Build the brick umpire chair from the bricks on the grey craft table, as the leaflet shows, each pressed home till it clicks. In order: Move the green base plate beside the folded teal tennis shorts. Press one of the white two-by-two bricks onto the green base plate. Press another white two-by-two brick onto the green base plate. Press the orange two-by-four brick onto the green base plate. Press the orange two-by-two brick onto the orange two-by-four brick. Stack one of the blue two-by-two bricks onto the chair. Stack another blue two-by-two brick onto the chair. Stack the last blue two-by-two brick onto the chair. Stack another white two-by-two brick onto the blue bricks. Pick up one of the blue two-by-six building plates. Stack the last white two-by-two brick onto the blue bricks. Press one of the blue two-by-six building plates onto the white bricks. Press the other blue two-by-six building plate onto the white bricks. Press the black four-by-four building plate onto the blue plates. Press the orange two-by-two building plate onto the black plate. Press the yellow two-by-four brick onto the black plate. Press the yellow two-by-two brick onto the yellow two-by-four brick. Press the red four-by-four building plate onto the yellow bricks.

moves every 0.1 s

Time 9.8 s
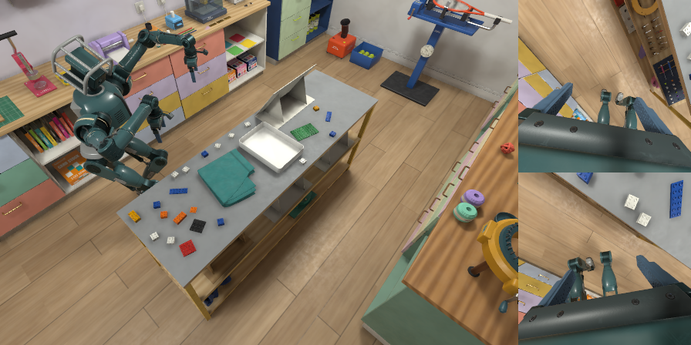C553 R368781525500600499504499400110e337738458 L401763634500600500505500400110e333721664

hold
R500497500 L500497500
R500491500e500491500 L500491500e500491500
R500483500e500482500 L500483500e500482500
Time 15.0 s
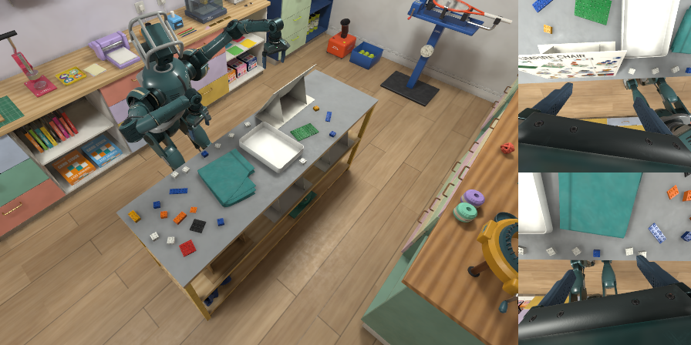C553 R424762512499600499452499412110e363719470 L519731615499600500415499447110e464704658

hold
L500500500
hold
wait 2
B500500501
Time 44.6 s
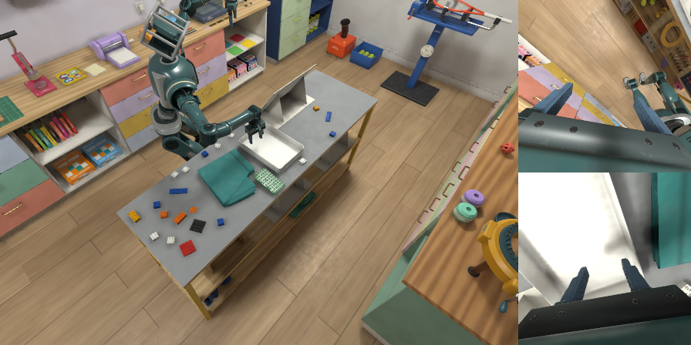C553 R493812548502600499419501441055e440747495 L455731740500600500486500401110e386704726

R483502562501505501500e532495521
R482503561501505501500e534497526
R483503561501505501500e536497531
R485504556501504501500e534498534
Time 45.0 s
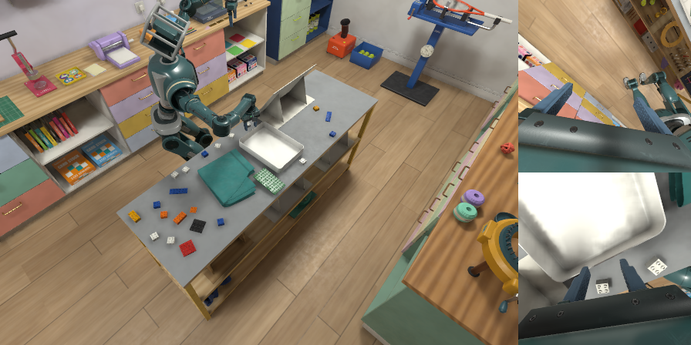C553 R485813575501600499415501448054e455745507 L455731740500600500486500401110e386704726

R487506550501504500500e530499535
R490510539501503500500
R493512526501502500500
R496509513
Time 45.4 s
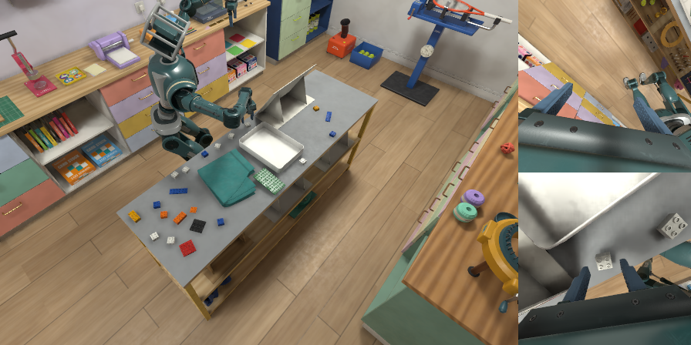C553 R481817591501600500413501451054e466746521 L455731740500600500486500401110e386704726

hold
hold
hold
hold
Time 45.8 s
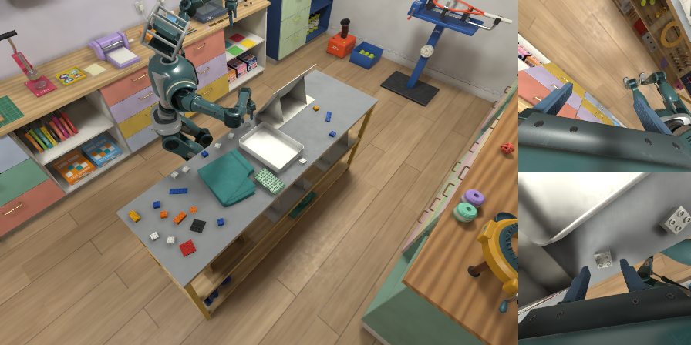C553 R480818593502600500412502452054e466746521 L455731740500600500486500401110e386704726

R503504498500501500500
R504508497
R503508498
R501508499
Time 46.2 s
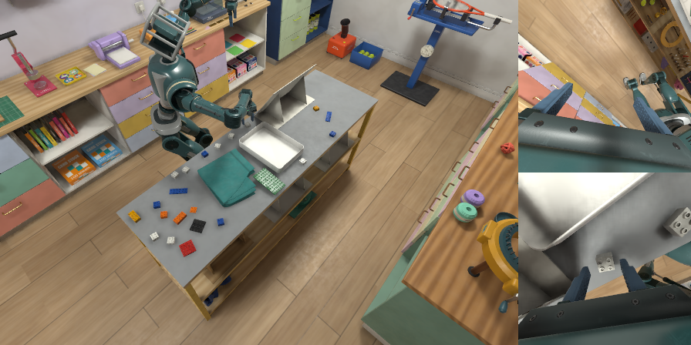C553 R481820593502600500412502453054e466747521 L455731740500600500486500401110e386704726

R500511500
R500514500
R500511500
R500506500
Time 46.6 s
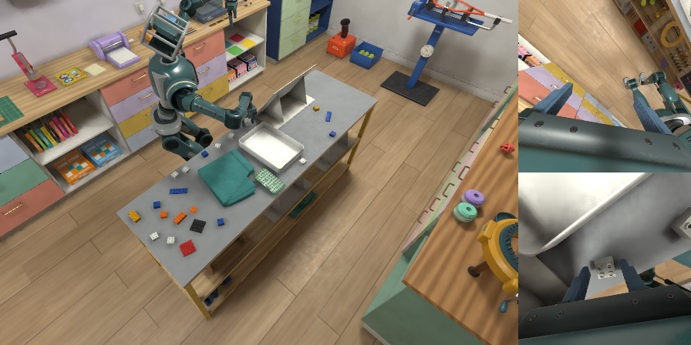C553 R481826592502600500412501452054e466749522 L455731740500600500486500401110e386704726

hold
hold
R500500500500500500468
hold
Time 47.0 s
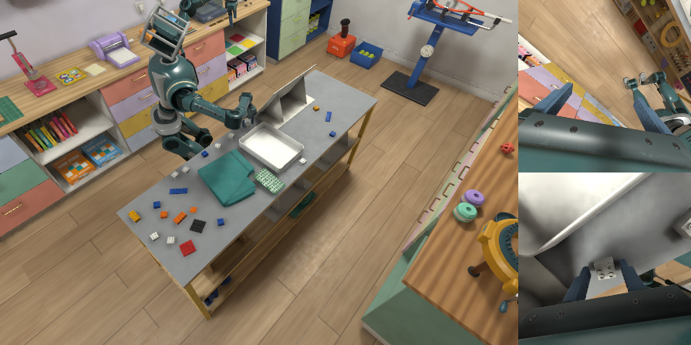C553 R481826593502600500412502453048e466750522 L455731740500600500486500401110e386704726

hold
hold
hold
hold
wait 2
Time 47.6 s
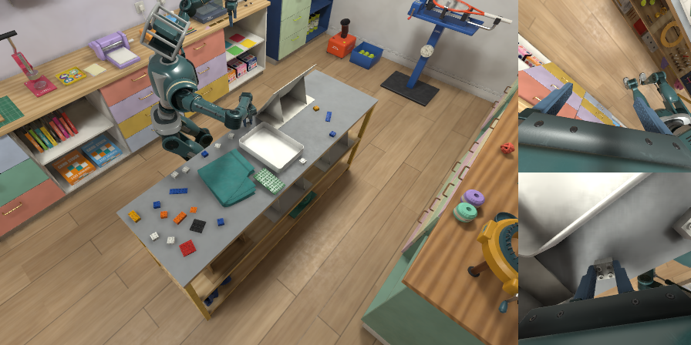C553 R481826593502600500412501453030e466750522 L455731740500600500486500401110e386704726

R500492500
R501481498
R504468489500498500500
R507460477500496500500
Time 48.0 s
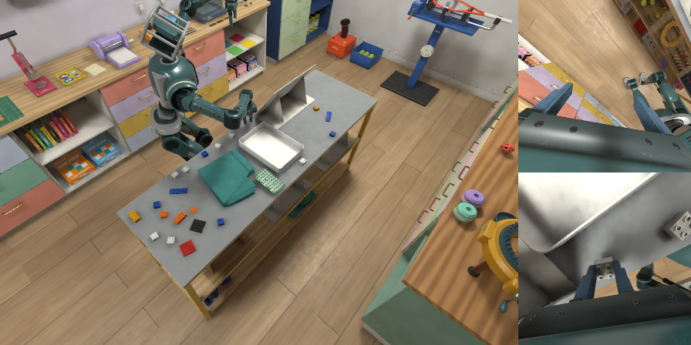C553 R482821592502600500412502452030e465747519 L455731740500600500486500401110e386704726

R511464462500495500500
R516474450499495500500e470492466
R518483444499496500500
R519490443499496500500
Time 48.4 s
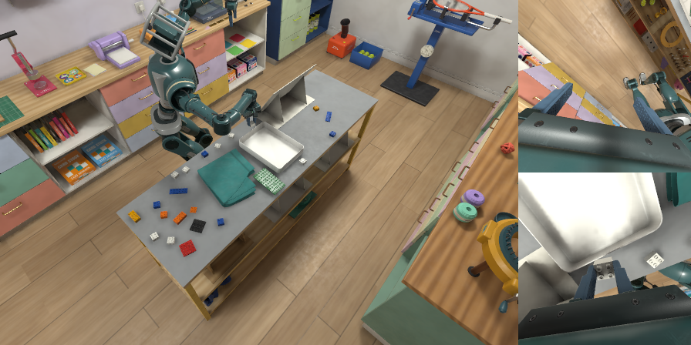C553 R488806573502600501416502446030e452743504 L455731740500600500486500401110e386704726

R519495441499495500500
R520497440499495500500
R520499441499495500500
R520500440499495499500
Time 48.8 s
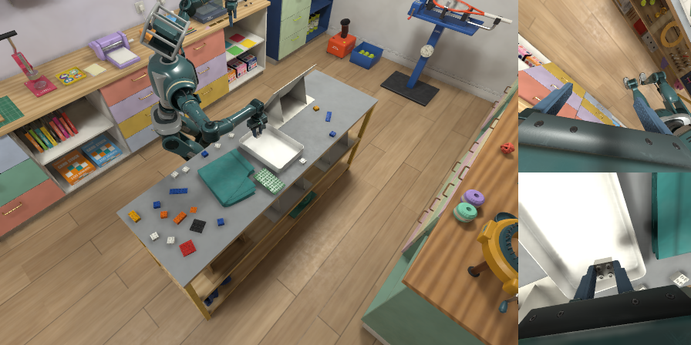C553 R496804548501600501420501440030e440746495 L455731740500600500486500401110e386704726

R520500440499495499500
R519500441499496499500
R519501441499496500500
R520502440499495500500
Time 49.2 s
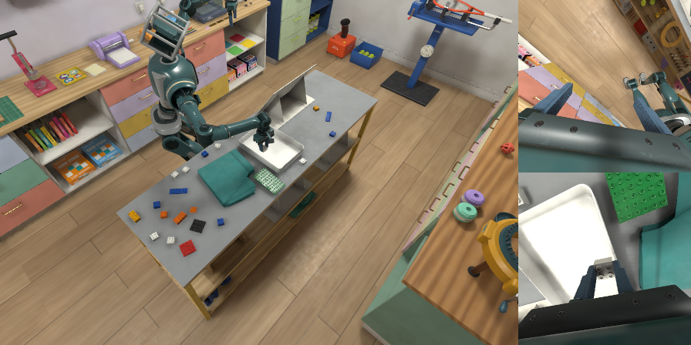C553 R505804521501600501424501435030e435747492 L455731740500600500486500401110e386704726

R520505442499495499500
R520510443499495499500
R518517449499495499500
R515522459499496499500e518499510 Le500501500
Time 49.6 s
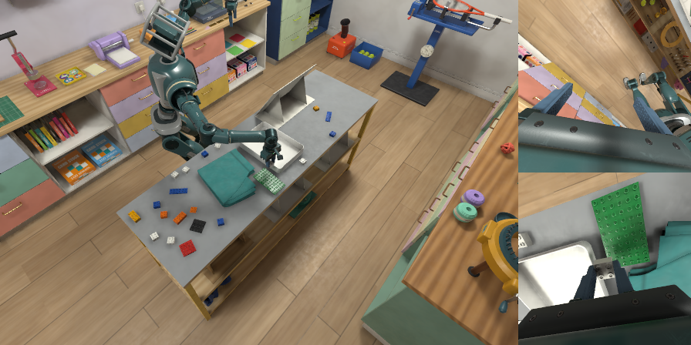C553 R515808493501600501430502429030e439747495 L455731740500600500486500401110e386704726

R510525474499497500500
R507523487499498499500
R503515495
R501504499
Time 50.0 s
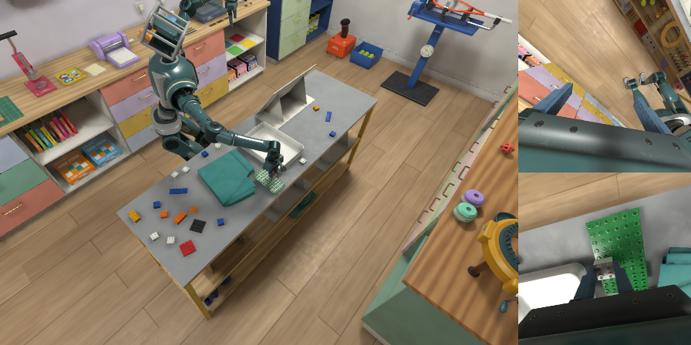C553 R518818485501600501432501426030e444748498 L455731740500600500486500401110e386704726

hold
hold
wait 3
R501500501
hold
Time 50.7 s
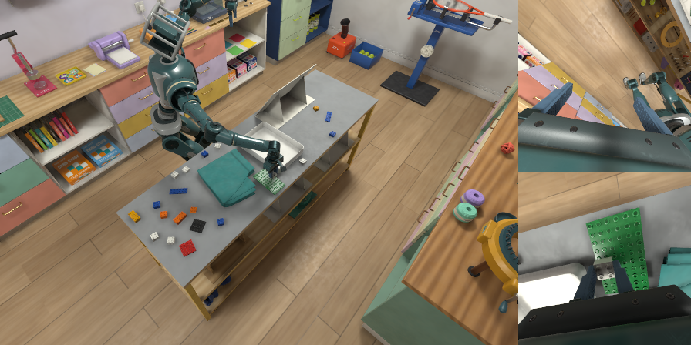C553 R518817485502600501432502426030e444748498 L455731740500600500486500401110e386704726

hold
hold
R500492500
R499483502
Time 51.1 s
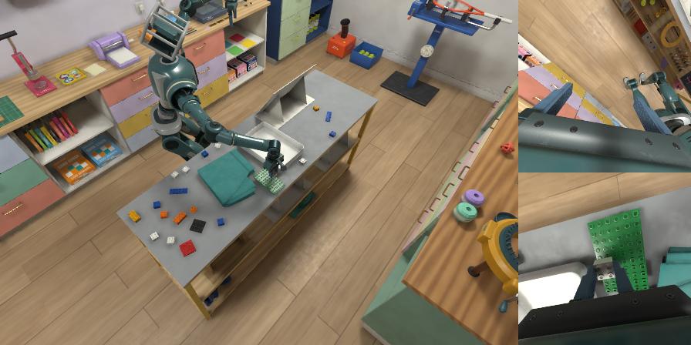C553 R518815486502600501432502426030e444748498 L455731740500600500486500401110e386704726

R497474508500501500500
R494470518500503501500
R489475537500506501500
R485484552500507500500
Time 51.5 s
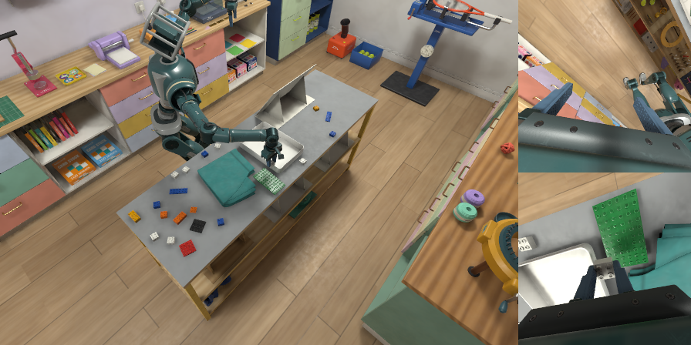C553 R515805494501600500429501430030e439746495 L455731740500600500486500401110e386704726

R483491560501508500500
R482496562502508501500
R482499563501508501500
R482499563501508501500
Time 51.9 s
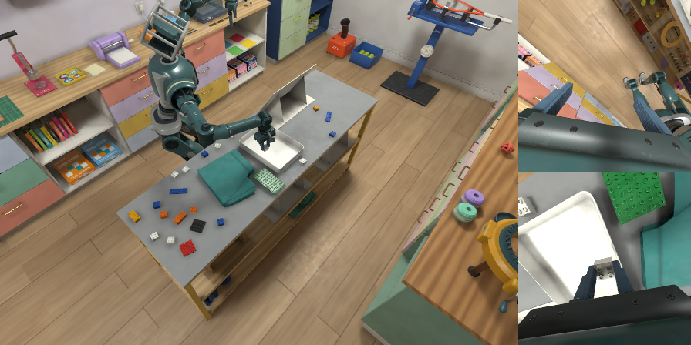C553 R506802524502600499420501440030e436746493 L455731740499600500486500401110e386704726

R482499563501508501500
R482500562501508501500e516495510
R482500563502508501500e520492514
R482499562502508501500
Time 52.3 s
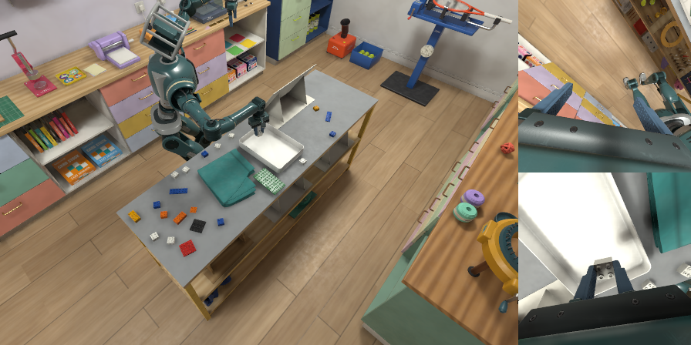C553 R499802548502600500414501449030e443744497 L455731740500600500486500401110e386704726

R483499561501508501500
R482499562501508501500
R482499562501508500500
R482499561501508500500e532491535
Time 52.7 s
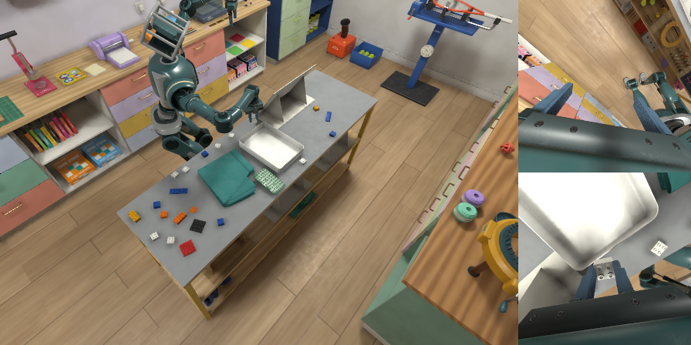C553 R491801575502600500408502460030e456742508 L455731740500600500486500401110e386704726

R483499561501508501500e532488541
R483498561500508501500e531492545
R483498560500508500500e528495549
R483499561501508500500e524495552
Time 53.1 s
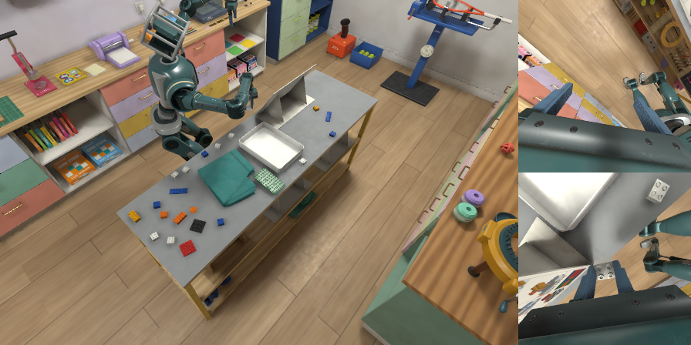C553 R482800606502600499404501473030e469738529 L455731740500600500486500401110e386704726

R483499561501508500500e520495555
R483498561501508500500e516497559
R482498561501508500500e510496559
R482499561501508501500
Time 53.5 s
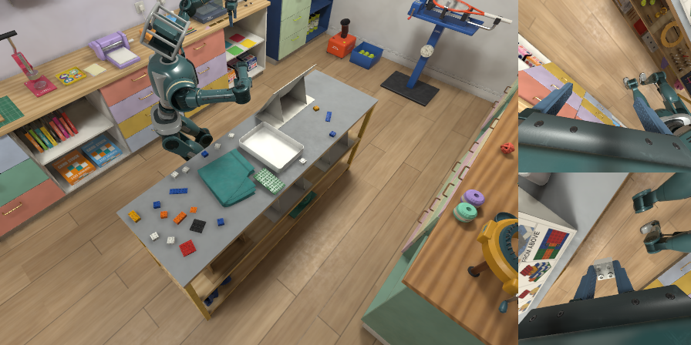C553 R473800633501600500401501485030e476736555 L455731740499600500486500401110e386704726

R484499560501508500500
R484498560501508500500
R483498561500508500500
R484499560500508500500
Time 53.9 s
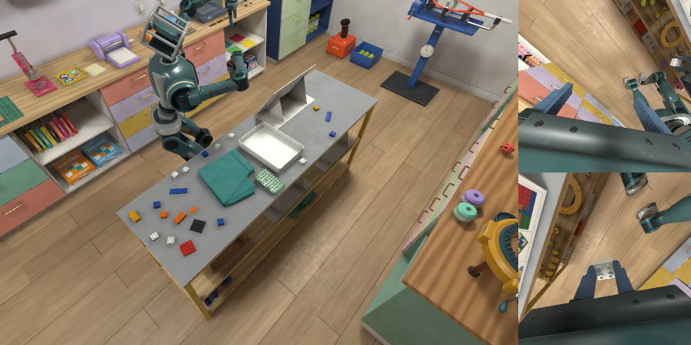C553 R465799660501600499400501498030e473736583 L455731740500600500486500401110e386704726

R485501556501507500500
R487504550501506499500
R491508536501505499500
R495512524501504500500
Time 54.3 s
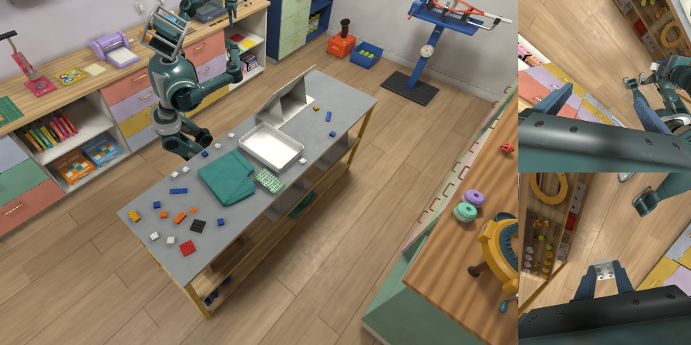C553 R459801679501600500400501507030e464739604 L455731740500600500486500401110e386704726

R499508512
hold
hold
hold
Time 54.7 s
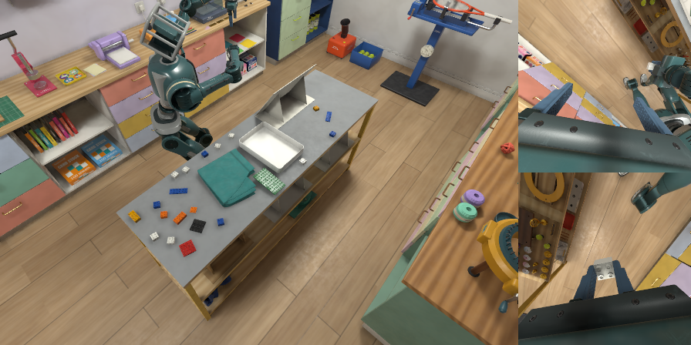C553 R459803681501600500400501508030e462741606 L455731740500600500486500401110e386704726

hold
hold
B499499495
B494496481
B488493463
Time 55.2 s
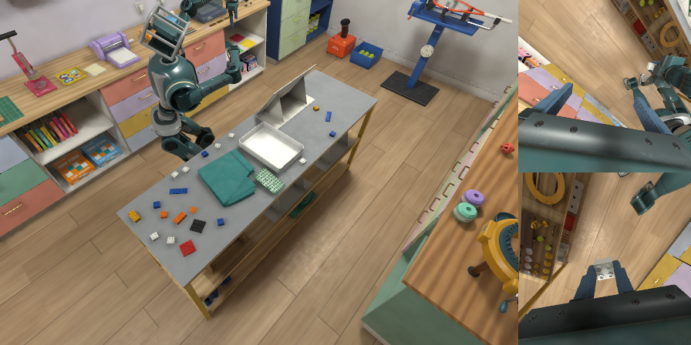C553 R460803678501600500401501510030e461741603 L457732737500600499483499401110e388704725

B484490450
B483489445
B484490449
B488492460
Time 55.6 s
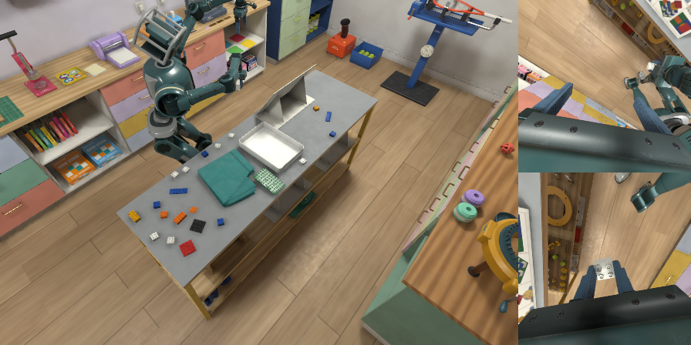C553 R464803658501600500403501524030e454741581 L469731717499600500470500405110e401704713

B494496479
R500501501
hold
hold
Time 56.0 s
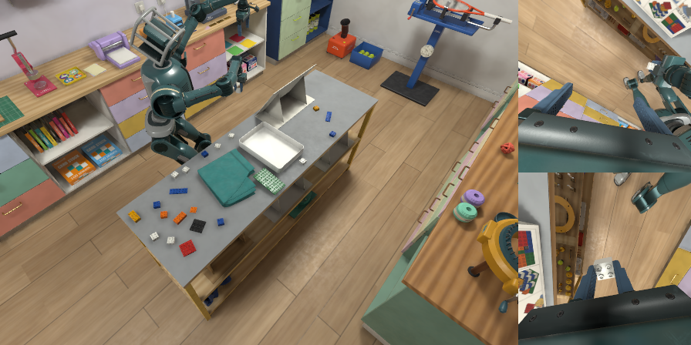C553 R465803651501600500404501529030e452741577 L473731709499600500465500406110e404704710

hold
hold
hold
hold
B500500499
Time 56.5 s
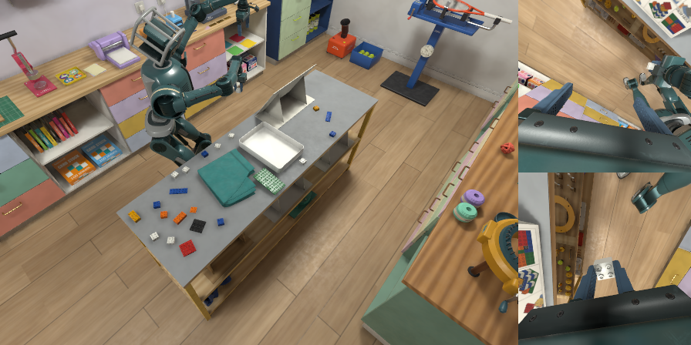C553 R465803651501600500404501529030e452741577 L473731709500600500465500407110e404704710

B500500495
B500500489
B500500483
B500501477
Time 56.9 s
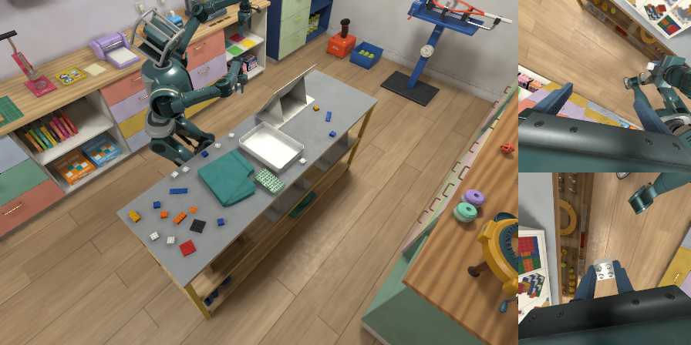C553 R466803647501600500405501532030e451741574 L477731705500600500462500408110e407704709

B500501472
B500501467
B501500462
B501500457
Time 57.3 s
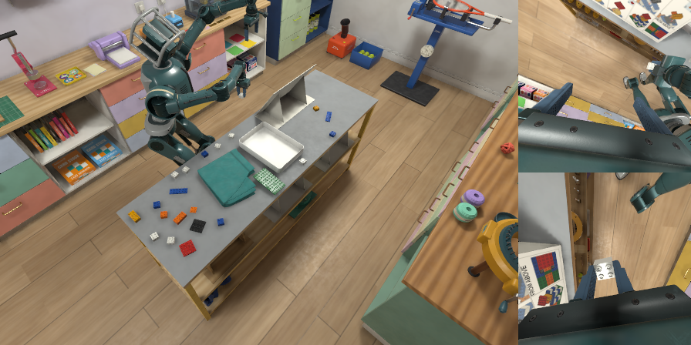C553 R470803637501600500409501542030e448741565 L487731693500600500453500412110e418704704

B500501453
B500501448
B501501444
B501501439
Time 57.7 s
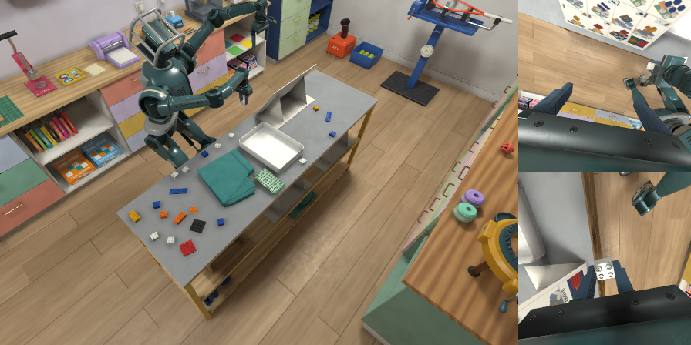C553 R475803617501600500418501557030e441741552 L501731669499600500437500422110e434704694

B500501436
B500501432
B501501429
B501501427
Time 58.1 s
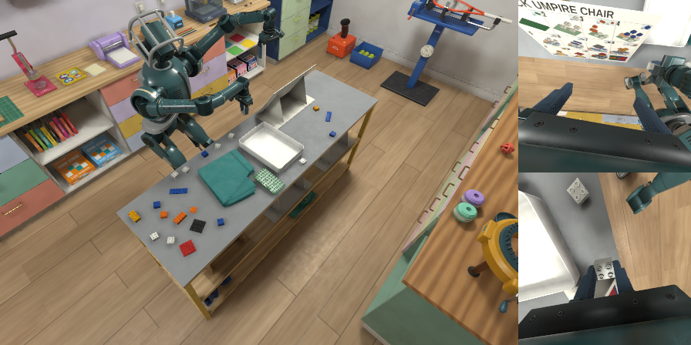C553 R476803592501600500432501574030e429741537 L513731638499600500422500437110e451704677

B501502423
B500502421
B500501420
B501501419
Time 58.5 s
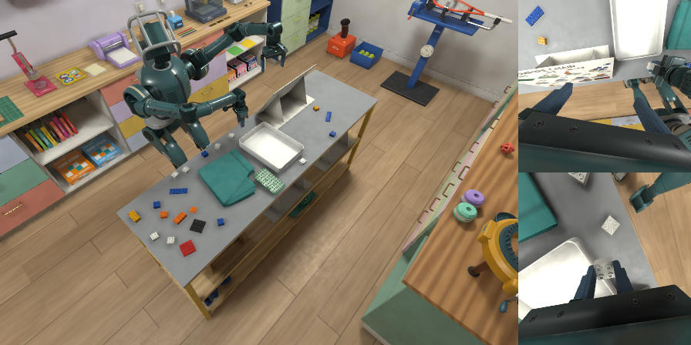C553 R472803569501600499449501586030e412741523 L517731606499600500411500455110e467704654

B501501417
B501502416
B501502416
B501501416
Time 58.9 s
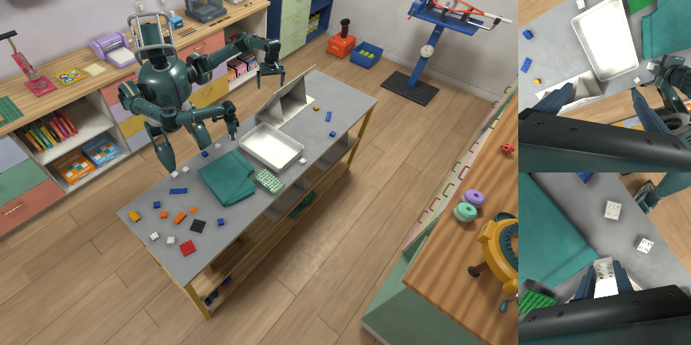C553 R458803538501600499477501597030e390741513 L512731561500600501401500483110e477704625

B501501417
B500501417
B500501419
B501502420
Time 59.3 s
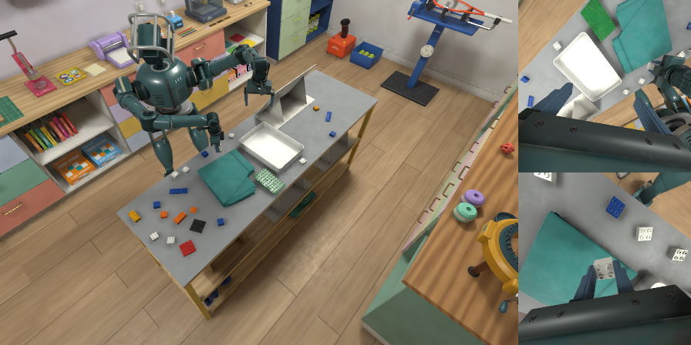C553 R438803516501600499502501600030e367741508 L497731524500600501400500509110e479704595

B501502422
B501501424
B501501427
B500501429
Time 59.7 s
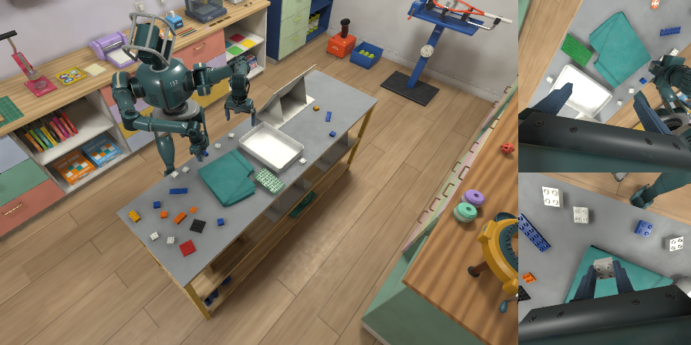C553 R417803500500600499525501597030e345741510 L475731494500600501405500531110e475704567

B500501432
B501501435
B501501439
B500501443
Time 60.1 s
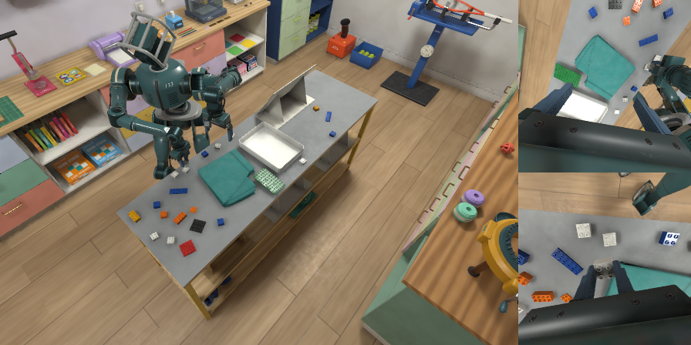C553 R396803492500600499544501590030e327741515 L452731474500600501413500549110e465704545

B500501448
B500501452
B501501457
B501501461
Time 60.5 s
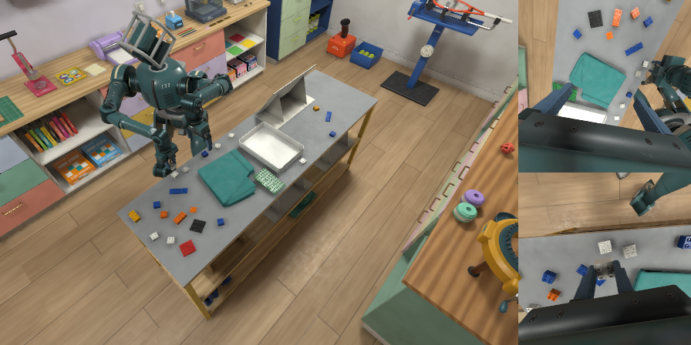C553 R380803488500600499556501583030e315741522 L433731463500600501421500562110e456704530

B500501466
B500500472
B500500477
B500500482
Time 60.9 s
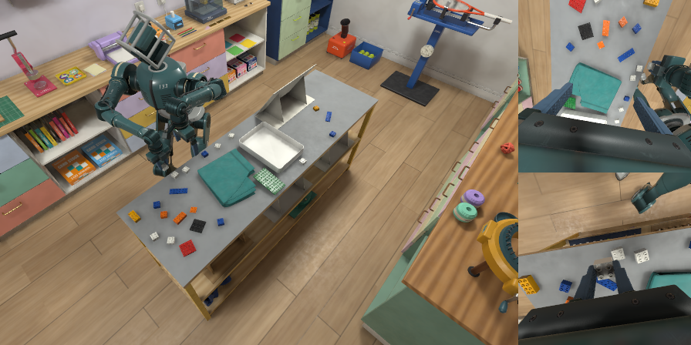C553 R371803487500600499562501578030e307741526 L422731458500600501426500567110e449704522

B500500488
B500500494
hold
hold
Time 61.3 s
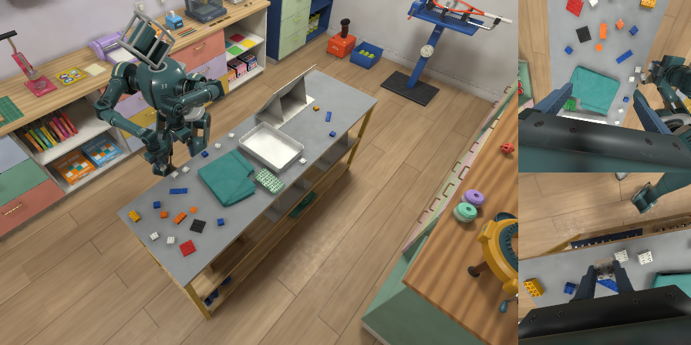C553 R369803487500600499564501577030e306741528 L419731456500600501428500569110e447704520

L511498502500505500500
L522498505500510500500
L533510508500514500500
L540524509500517500500
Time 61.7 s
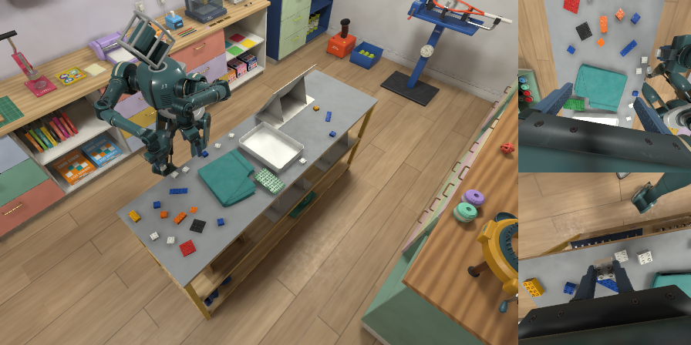C553 R369803487500600499564501577030e306741528 L428733459500600500438500578110e454706523

L544532509500519500500e540521516
L544536510500520500500e537522517
L544537510500520500500
L545537509500520500500
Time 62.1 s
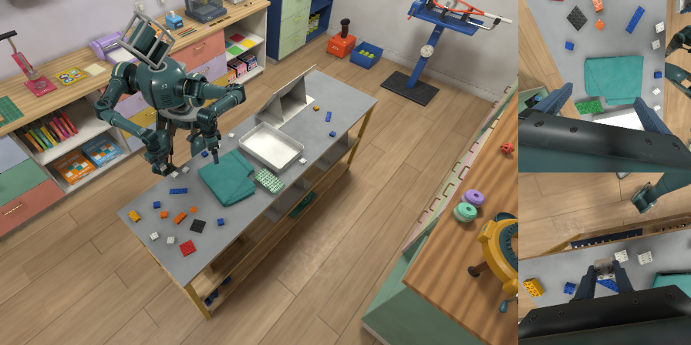C553 R369803487500600499564501577030e306741528 L447748464500600500464500593110e471717531

L544537509500520500500
L544538510500520500500
L544538510500520500500
L544538509500520500500
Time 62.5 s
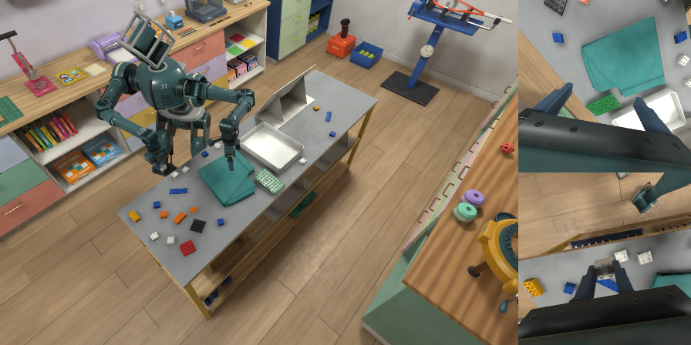C553 R369803487500600499564501577030e306741528 L469767469500600500498500600110e482731539

L544538509500520500500
L544537509500520500500
L545537510500521500500
L544537510500520500500
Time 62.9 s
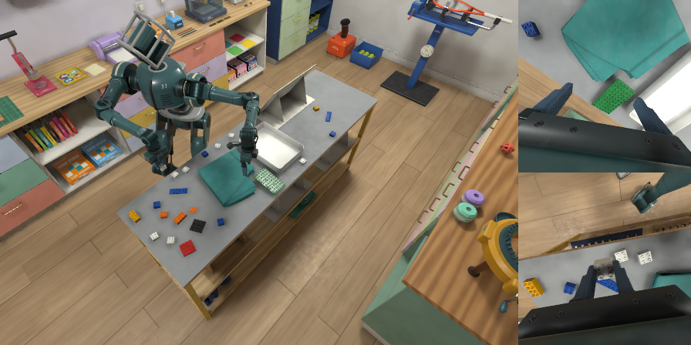C553 R369803487500600499564501577030e306741528 L489784474499600500529500596110e488741547

L544539510500520500500
L544539509500520499500
L539537508500519499500
L532533507499517500500
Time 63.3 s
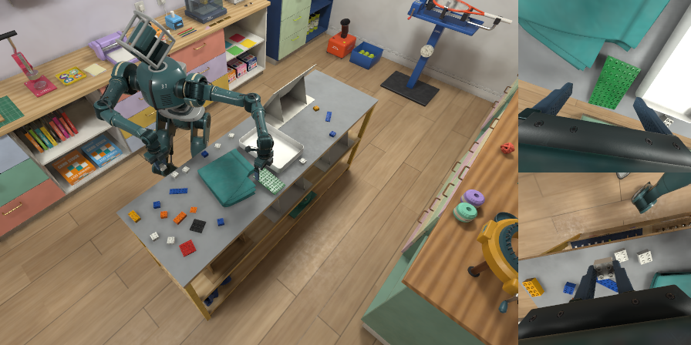C553 R369803487500600499564501577030e306741528 L506799478500600501553499585110e490746551

L523528505499513500500
L516523503500510500500
L507513501
hold
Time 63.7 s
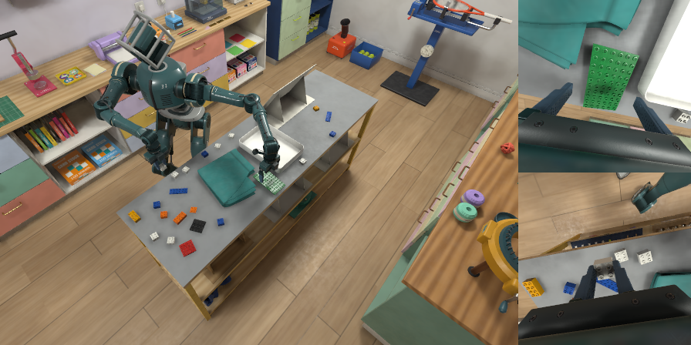C553 R369803487500600499564501577030e306741528 L513809480500600501565499576110e489747550

L500500499499501499500
hold
L500499500500500500500
hold
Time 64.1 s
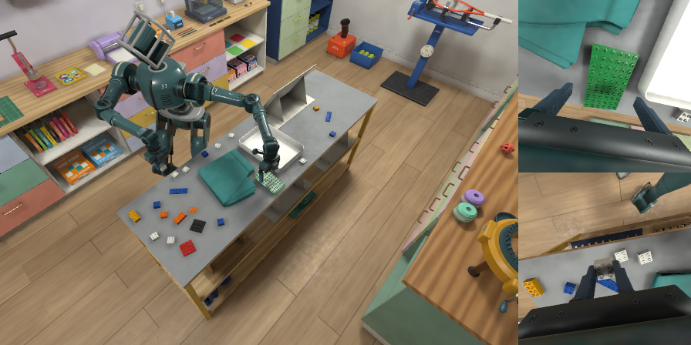C553 R369803487500600499564501577030e306741528 L513809480500600501566499575110e490747551

hold
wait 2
L499500499
L499501499
hold
